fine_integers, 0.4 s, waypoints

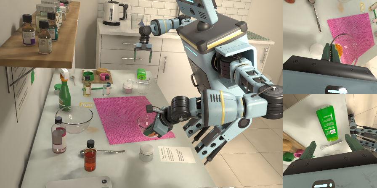R 312 -470 120, 4 25 -97, -98 20 1, 96. L 474 406 115, 39 -49 -78, -44 -84 31, 6. Base. Camera 743 1284 714, -23 -88 -43, -97 20 10
31168,-46984,11995,-18615,22722,2541,9600,47377,40611,11544,25672,-4928,6922,617,0,0,0

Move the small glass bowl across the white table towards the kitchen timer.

30986,-47158,11854,-18854,22513,2607,9200,46802,25851,11486,24501,-7656,6101,0,-5,-17,1
